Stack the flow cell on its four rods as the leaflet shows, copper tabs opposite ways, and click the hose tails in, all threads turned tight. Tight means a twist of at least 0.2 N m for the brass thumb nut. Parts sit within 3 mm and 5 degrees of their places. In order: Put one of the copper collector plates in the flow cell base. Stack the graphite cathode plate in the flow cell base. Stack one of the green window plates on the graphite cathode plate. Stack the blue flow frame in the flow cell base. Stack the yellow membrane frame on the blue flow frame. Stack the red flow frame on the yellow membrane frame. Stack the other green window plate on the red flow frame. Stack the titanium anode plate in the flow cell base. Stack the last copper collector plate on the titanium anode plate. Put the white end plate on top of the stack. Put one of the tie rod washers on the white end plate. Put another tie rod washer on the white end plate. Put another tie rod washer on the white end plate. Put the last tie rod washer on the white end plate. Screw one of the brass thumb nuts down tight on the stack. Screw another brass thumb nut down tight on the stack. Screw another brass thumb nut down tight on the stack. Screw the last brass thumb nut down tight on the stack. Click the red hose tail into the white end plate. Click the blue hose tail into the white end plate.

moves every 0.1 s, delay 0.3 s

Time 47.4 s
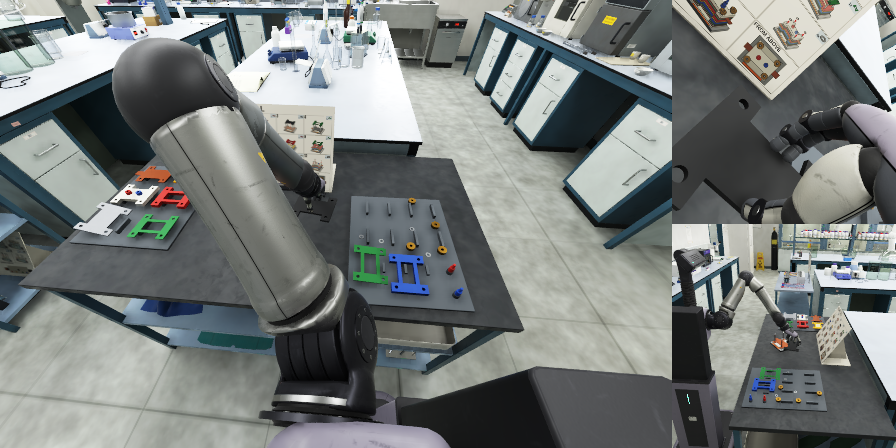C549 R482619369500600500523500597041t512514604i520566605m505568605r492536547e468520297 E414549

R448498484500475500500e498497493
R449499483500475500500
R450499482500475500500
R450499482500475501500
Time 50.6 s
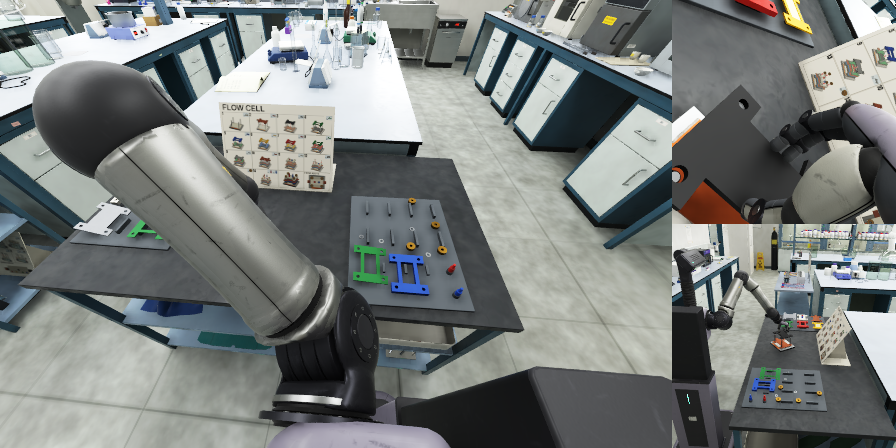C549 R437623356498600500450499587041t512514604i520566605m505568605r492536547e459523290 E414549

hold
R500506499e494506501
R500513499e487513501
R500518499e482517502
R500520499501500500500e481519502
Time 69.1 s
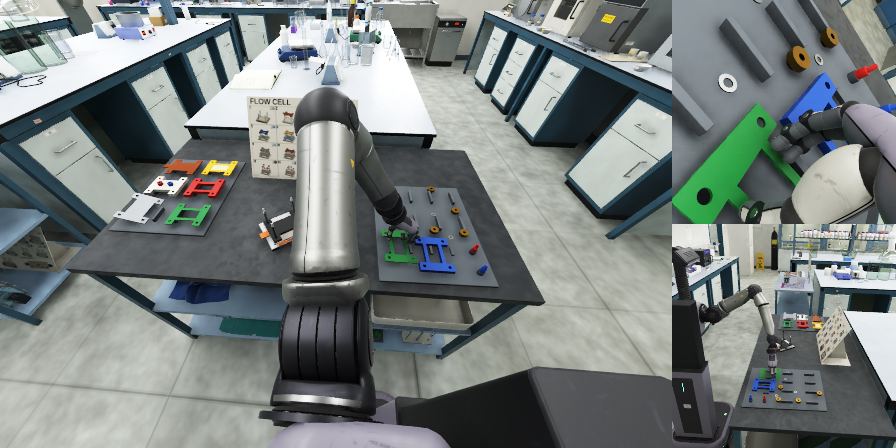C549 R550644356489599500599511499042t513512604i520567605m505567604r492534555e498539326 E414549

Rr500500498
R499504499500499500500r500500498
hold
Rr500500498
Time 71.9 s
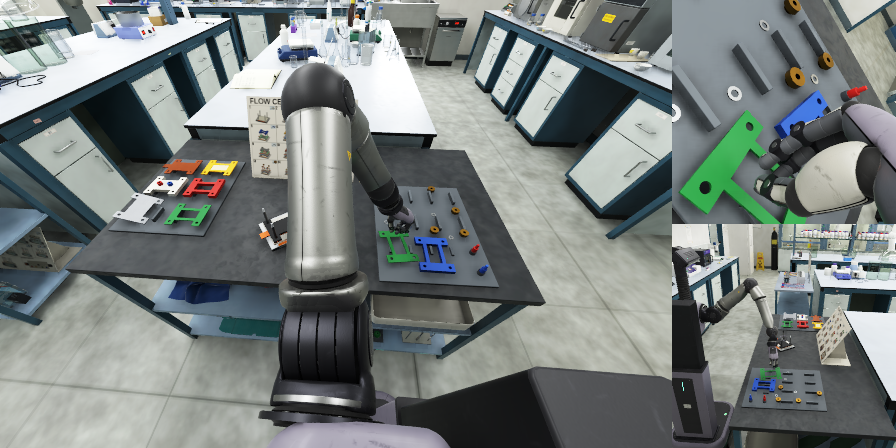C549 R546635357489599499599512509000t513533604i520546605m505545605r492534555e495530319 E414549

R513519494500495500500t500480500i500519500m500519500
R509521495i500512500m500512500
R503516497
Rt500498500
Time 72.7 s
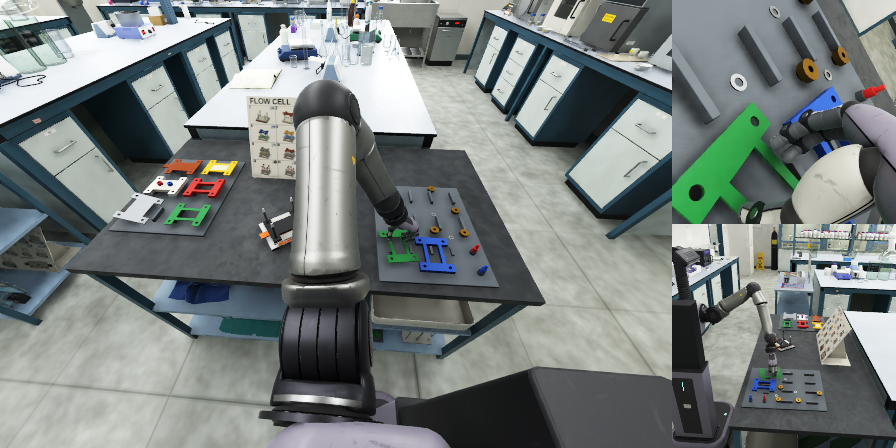C549 R550643355488599498598512514045t512510604i520567606m505568605r492534555e498536323 E414549

R498502500
hold
R499502499
R499502499
R499502499
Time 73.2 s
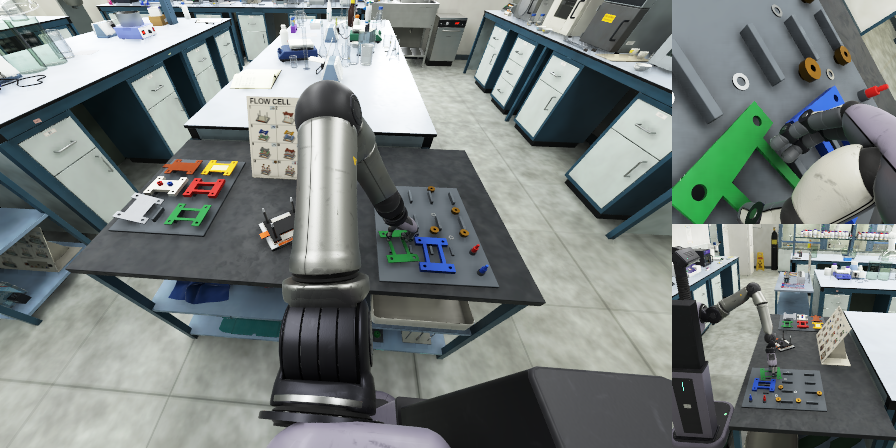C549 R549643356488599498598512514045t512510605i520568606m505568605r492534555e498536324 E414549

hold
hold
R499501499
hold
Rm500501501
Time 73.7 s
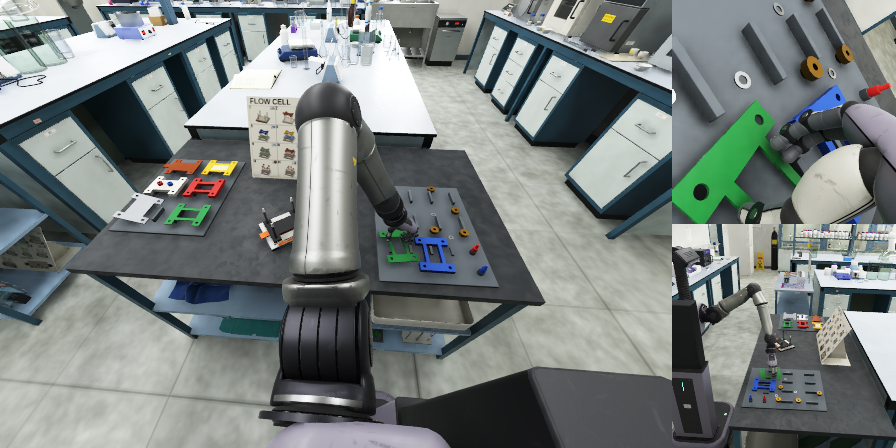C549 R549644356488599498598512514045t512510605i520568606m505568605r492534555e498537324 E414549

hold
hold
R498502499
R498503499m501502501
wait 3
R498504499t500503500i499498500m500499500
R498505499t500508500i499496500m500497500r500500499
Rt501512498i499494499m500495499r500500497
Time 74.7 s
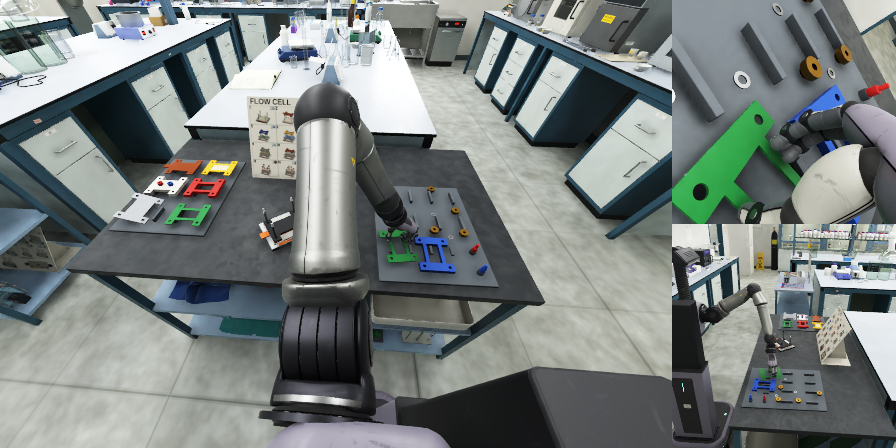C549 R549644356488599498598512514045t513510605i520568606m506567605r492534555e498537325 E414549

R497505499t501515498i500492499m500493500
hold
Rr500500498
Rr500500498
Rr500500498
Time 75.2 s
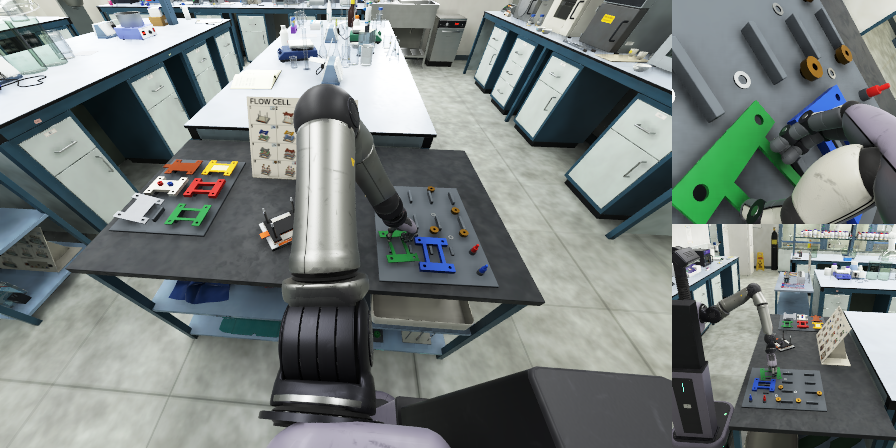C549 R550644356488599499598512514040t512513604i520566605m506564604r492534553e498537325 E414549

Rr500500498
hold
Rr500501498
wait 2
R500500500500500500500r500501498
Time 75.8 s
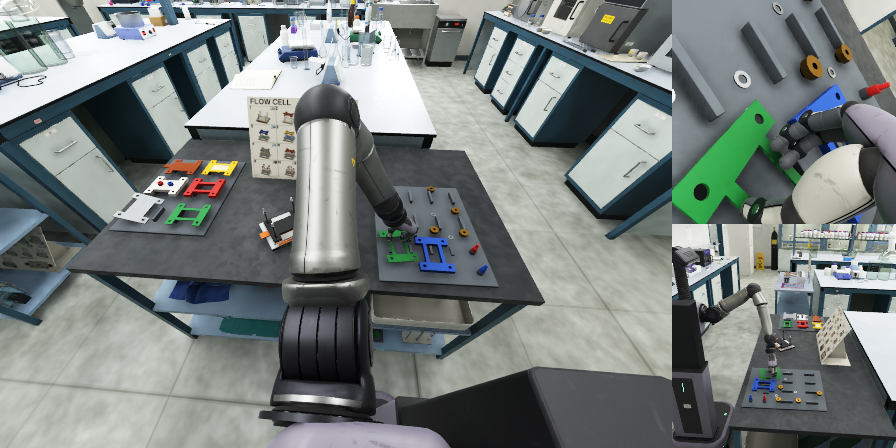C549 R549644356488599499598512513037t512514605i520566605m506560604r492534550e498537325 E414549

hold
hold
hold
R500499499500500500500
hold
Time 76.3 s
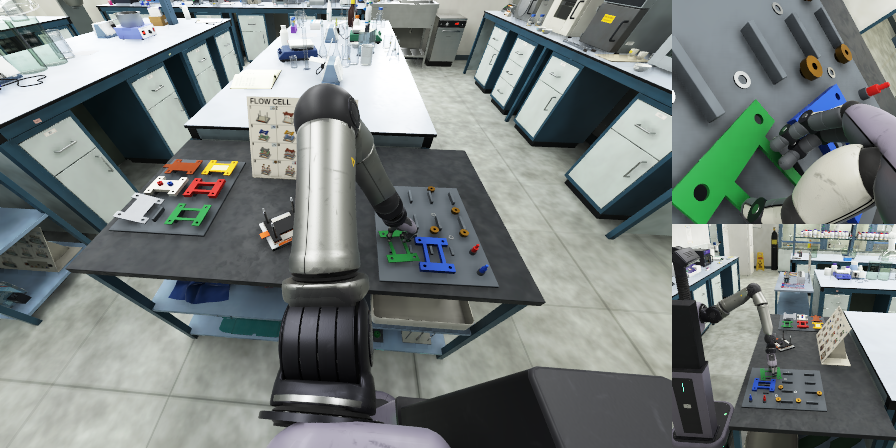C549 R550644356488599499598512513037t512514605i520566605m506560604r492535547e498537325 E414549

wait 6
Ri499492499r500501500
R499502499t500509498i499495499m500503500r500500501
R499504499500499501500t500500499i500501500m500508501r500499504
R498504499t500494500i500505500m500512501r500497506
R499504499t500492500i500506500m500512501r500498506
Rt500491500i500506500m500512501r500500505
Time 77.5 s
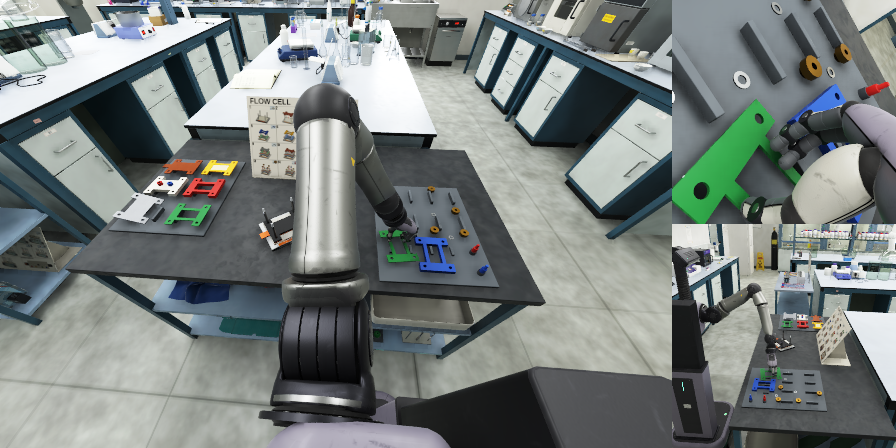C549 R550644356489599499598512513037t513514605i520567605m505560604r492536547e498537324 E414549

Rt500495500i500506500m500511502
R499504499t500499500i500505500m500511502
Ri500501500m500512502r500500501
R499502499i500499500m500512502
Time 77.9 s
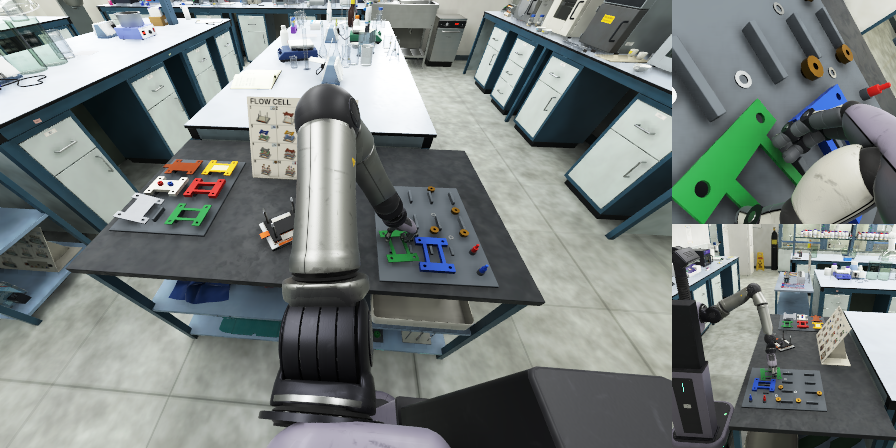C549 R550645356488599499598512514050t513506604i520572605m505567603r492534554e498537325 E414549

R499501499i500498500m500512503
R500498499m500503501
R500495499t500501500m500501500
Rt500506500i500497500m500496499r500500499
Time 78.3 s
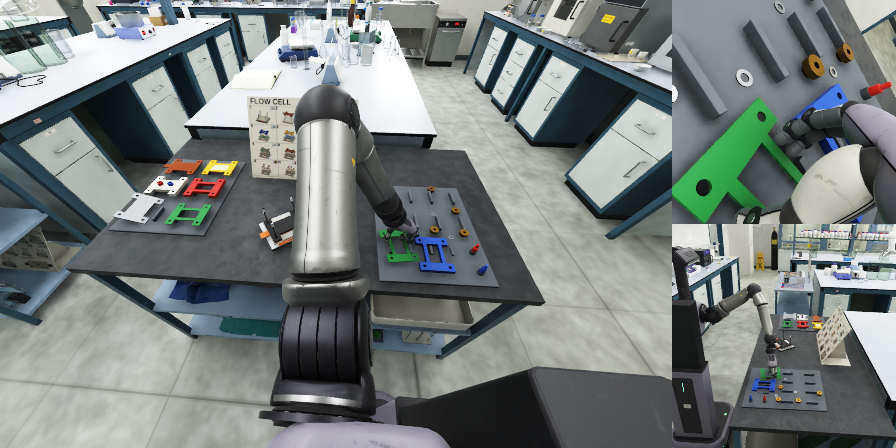C549 R549645356488599498598512514056t513506604i520574605m505576605r492534555e498538325 E414549

Rt500512499i500495500m500493499r500500497
R499498499t500499500i500499500m500498500r500499500
Ri500502500m500498500r500500501
Ri500503500m500499500
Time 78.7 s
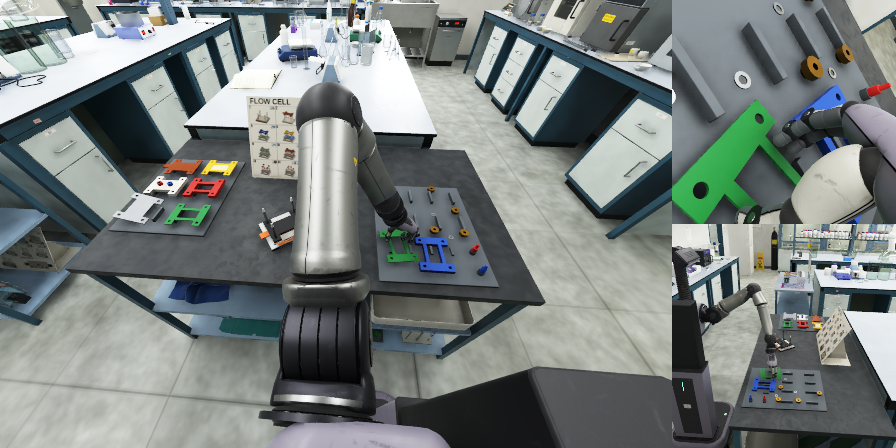C549 R549644356488599498598513514052t513509604i520571605m505576605r492534555e499537324 E414549

hold
hold
R499501499
hold
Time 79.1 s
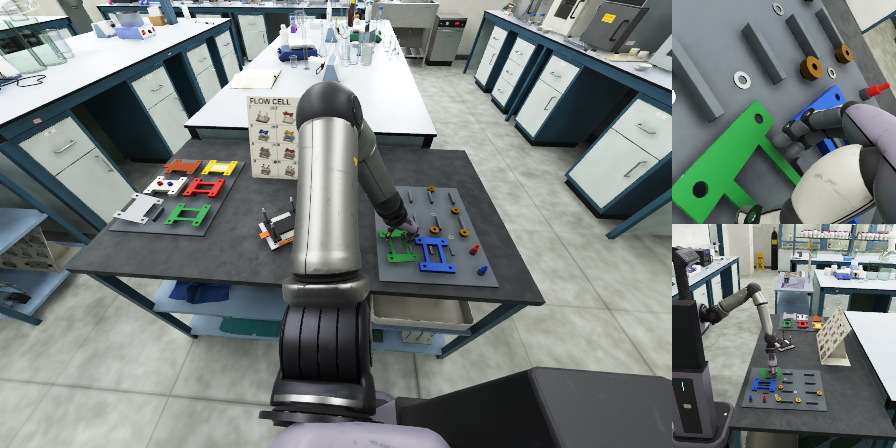C549 R549644356488599498598513514053t513507604i520572605m505572605r492534556e499536324 E414549

R499502499
R499502499
hold
hold
hold
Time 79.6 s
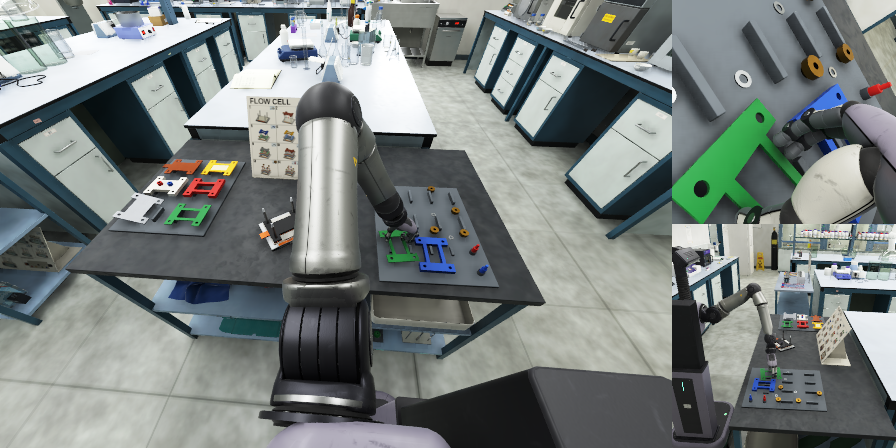C549 R549644356488599498598513514053t513507604i520572605m505572605r492534556e498537324 E414549

Rt500505500i500496500m500496500
Ri500495500m500495500
Rt500505500i500499500m501500500
Rt500505500i500499500m500499500
Rt500508500i500498500m500498500r500500498
Rt500507500i500497500
Rt500507500i500496500m500496500r500500497
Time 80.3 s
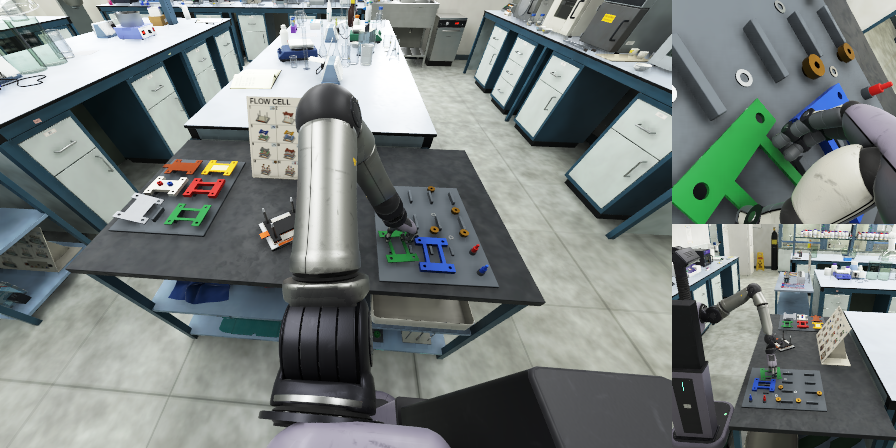C549 R549645356488599498598513514050t513508605i520571605m505571605r492534556e498537324 E414549

Rt501507500i500496500
Rt501506499i500495500m500496499r500500498
Rt500506499m500495499r500501498
Ri499495500
Rt500507499m500496500
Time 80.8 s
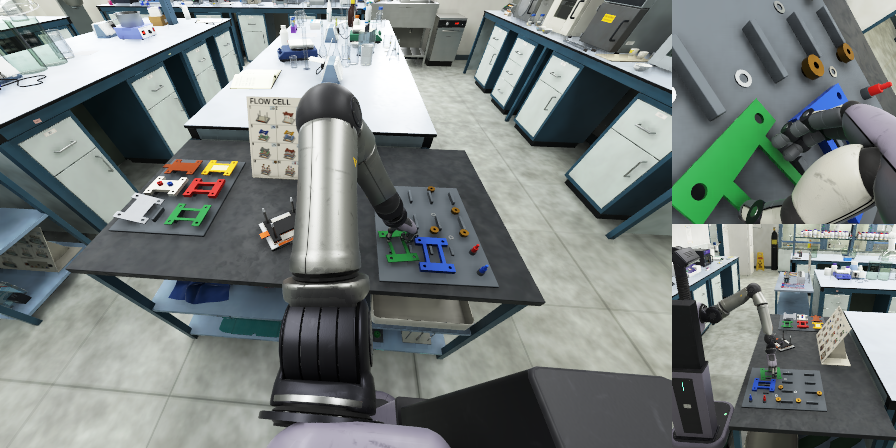C549 R549645356488599498598513514044t513512605i520569605m505569605r492534553e498537324 E414549

Rt501509499i499495500m500495500r500500499
hold
Rt501511498i500496499m500494499r500500498
R499499499t501512498i500495499
R499494499t501514498m500493499r500501498
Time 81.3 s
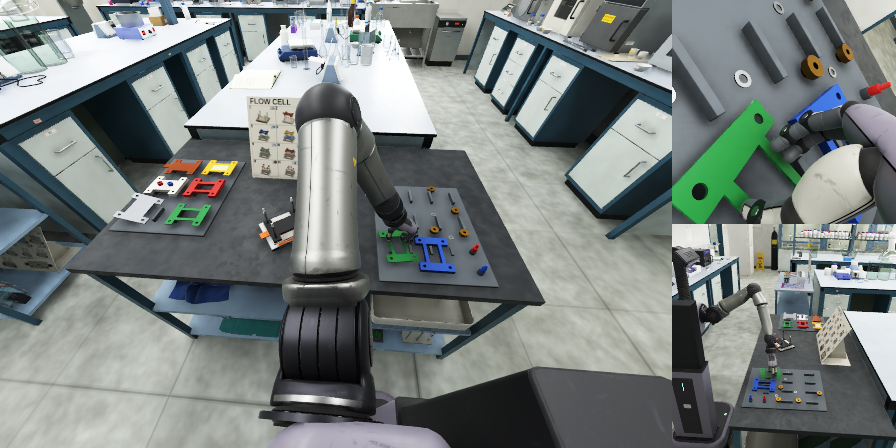C549 R549644356488599499598512514042t513513604i520566605m505568605r492535551e498537324 E414549

R499489499
R499485500
R498484500
R497484500r500501499
R495485500500499500500
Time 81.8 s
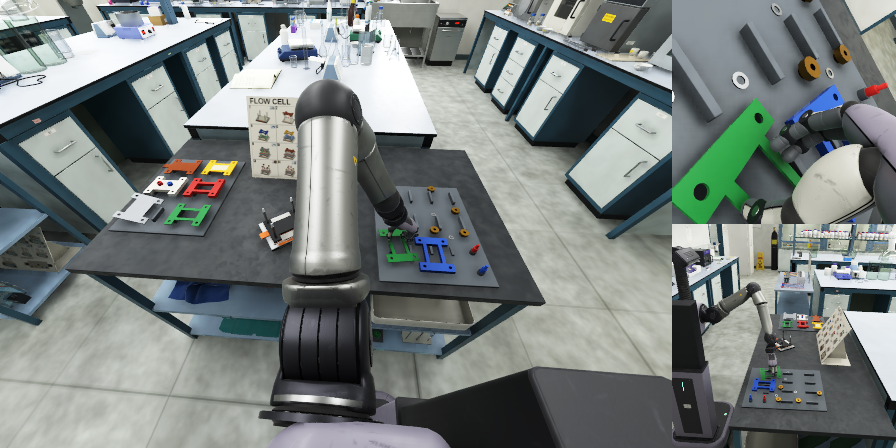C549 R549643355488599498598512514041t512513604i520566605m505568605r492536548e498536323 E414549

R491484502500495499500
R484483504500489499500
R476483506500483499500
R468483508500479499500
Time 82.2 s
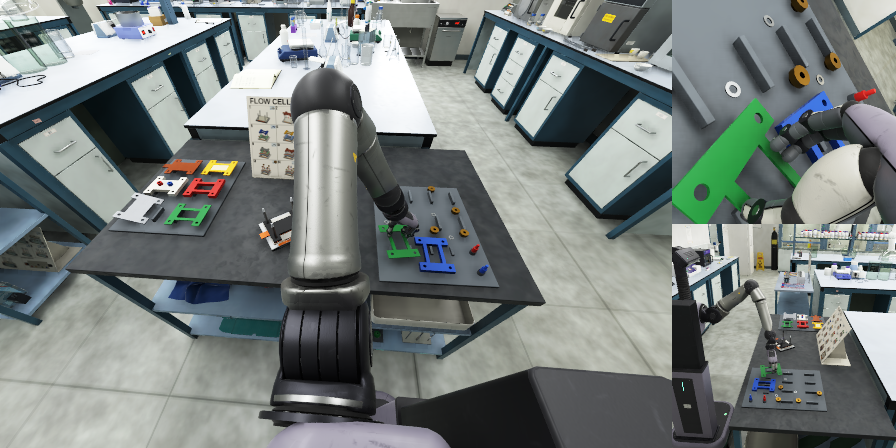C549 R548638356488599498598513514041t512513604i520566605m505568606r492537547e498532321 E414549

R464483509501477499500
R462483509501476499500
R461484509501475499500
R461484509501475499500
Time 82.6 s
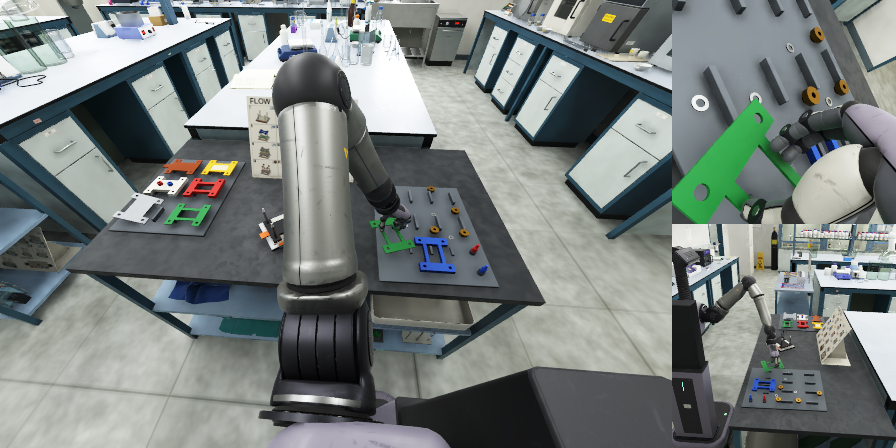C549 R540632358489599496594511533041t512513604i520566605m505568606r492537547e494527317 E414549

R461484509501476499500
R461484509501476499500
R460484509501476499500
R459484509501475499500
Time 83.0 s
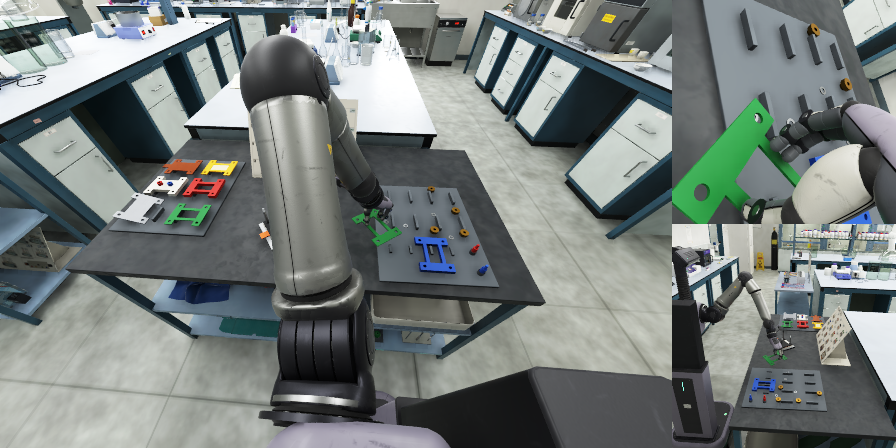C549 R528627361492600495581509558041t512513604i520566605m505568606r492537547e488523311 E414549

R459484509501476499500
R459485508501476499500
R459488508501476500500
R459491506501475500500
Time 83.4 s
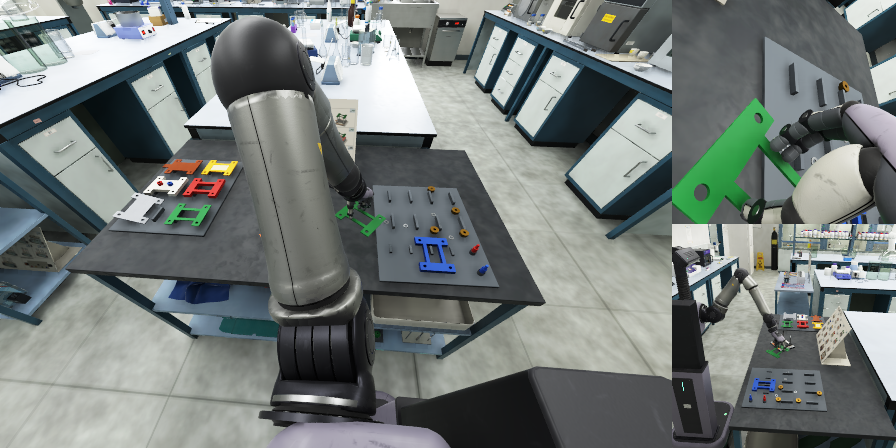C549 R515622365495600494561507579041t512513604i520566605m505568606r492537547e485519305 E414549

R459494505502475500500
R459497503502476500500
R458498501502476500500
R458499500501476500500e496500498
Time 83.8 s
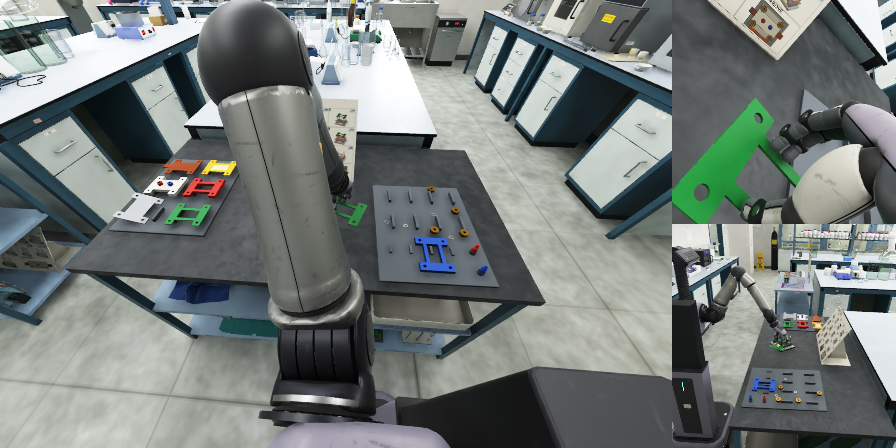C549 R501618368498600494537506593041t512513604i520566605m505568606r492537547e485516301 E414549

R458499499501475500500e499500499
R459499499502475500500e501500501
R459499500502476501500e503501502
R459499500502476501500e503501504
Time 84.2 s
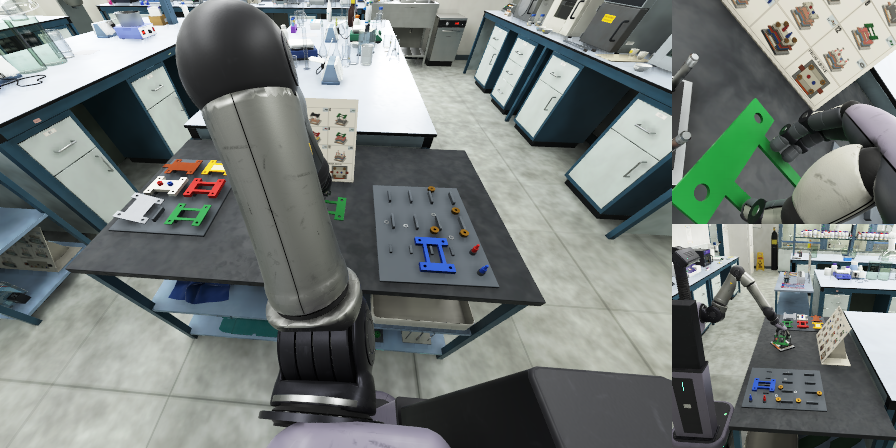C549 R487618368500600496510504599041t512513604i520566605m505568606r492537547e482516299 E414549

R459499500501476501500e501503505
R459499499502475501500e497504505
R458500498502476501500e490506504
R461503498502478501500e482509504
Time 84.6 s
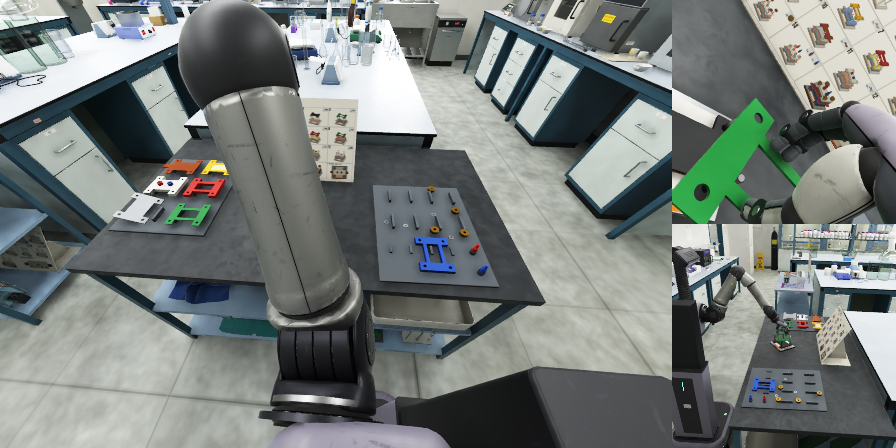C549 R473618369500600498481502598041t512513604i520566605m505568606r492537547e482516300 E414549

R468509498501481500500e474513504
R478511498500486500500e475513504
hold
hold
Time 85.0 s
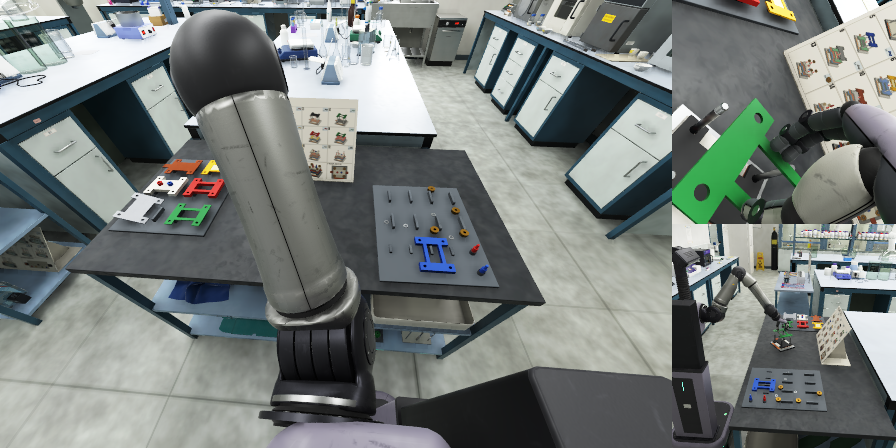C549 R460618369500600500456500590041t512513604i520566605m506568606r492537547e479517301 E414549

hold
R500499499
hold
R499500499501500500500
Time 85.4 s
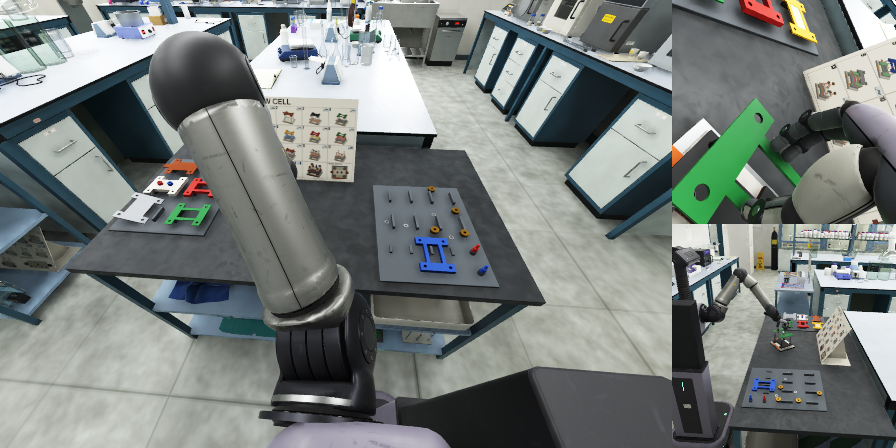C549 R456621368500600500447500585041t512513604i520566605m505568606r492537547e473521301 E414549

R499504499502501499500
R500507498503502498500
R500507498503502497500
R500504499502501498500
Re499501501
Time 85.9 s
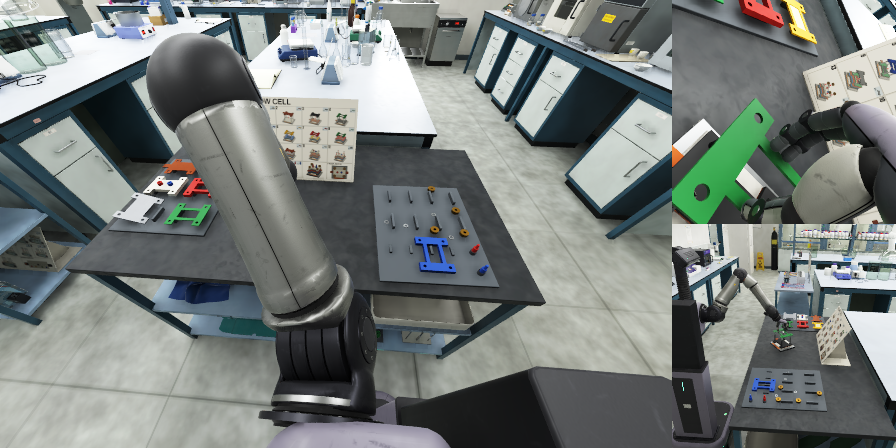C549 R456621368500600500448500585041t512513604i520566605m506568606r492537547e472521301 E414549

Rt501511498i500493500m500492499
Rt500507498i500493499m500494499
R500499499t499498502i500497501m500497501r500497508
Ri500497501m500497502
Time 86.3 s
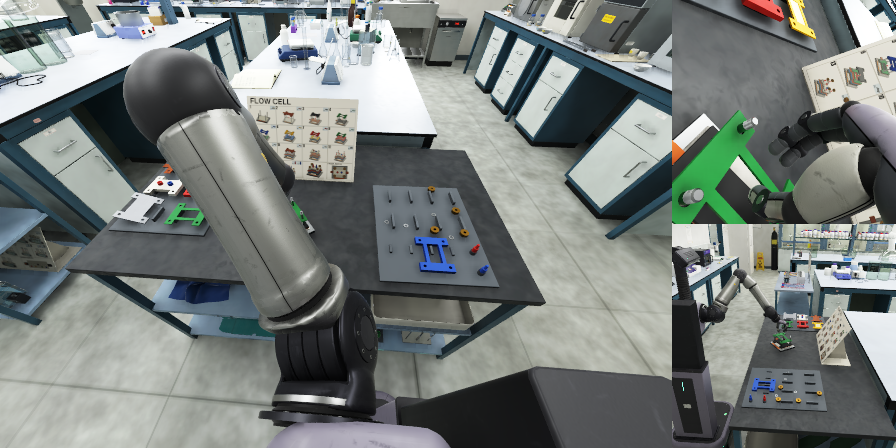C549 R456623368503600503449499586025t513524603i520562605m505562604r492537547e467523300 E414549

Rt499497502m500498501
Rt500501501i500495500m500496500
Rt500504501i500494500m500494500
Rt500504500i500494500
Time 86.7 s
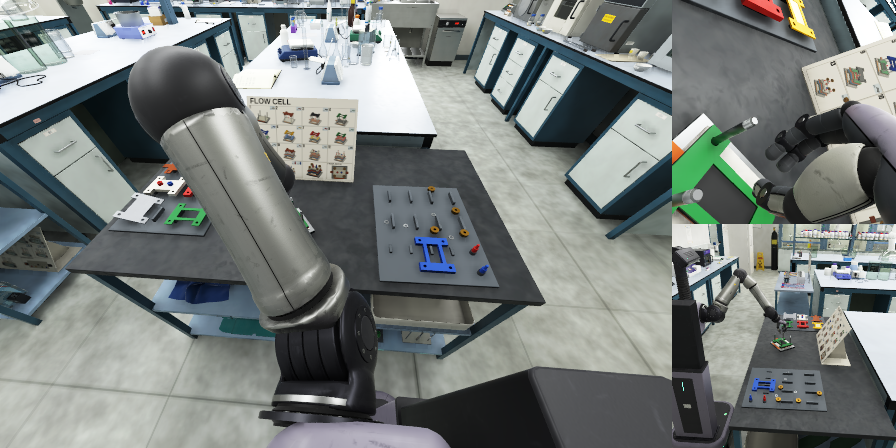C549 R456623368503600503449499586018t513526604i520557605m505557605r492534553e468523301 E414549

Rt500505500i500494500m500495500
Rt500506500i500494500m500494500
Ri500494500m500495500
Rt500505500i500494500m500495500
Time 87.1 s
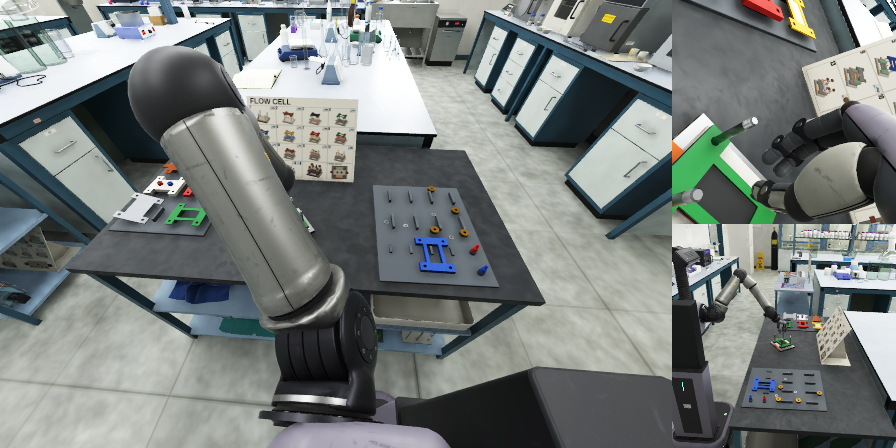C549 R456623368503600503449499586011t513528605i520551606m505551606r492534555e468523301 E414549

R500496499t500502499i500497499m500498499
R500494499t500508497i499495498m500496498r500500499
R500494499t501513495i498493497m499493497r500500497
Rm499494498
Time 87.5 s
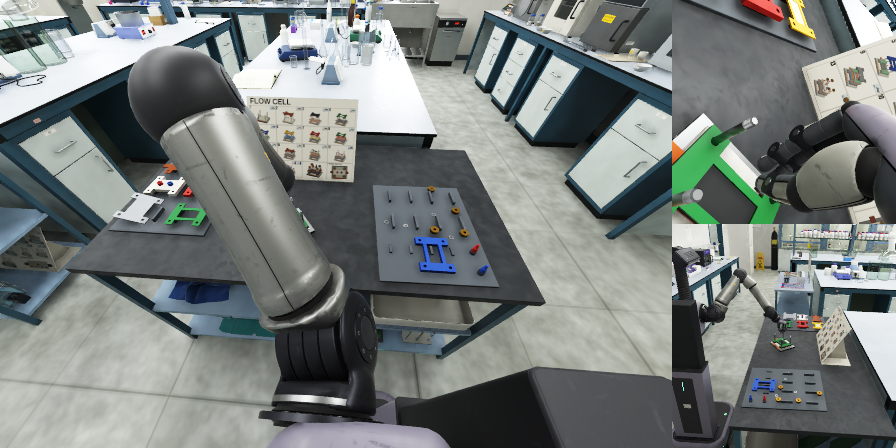C549 R456623368503600503449499586000t513534605i520544606m505545606r492534555e468523301 E414549

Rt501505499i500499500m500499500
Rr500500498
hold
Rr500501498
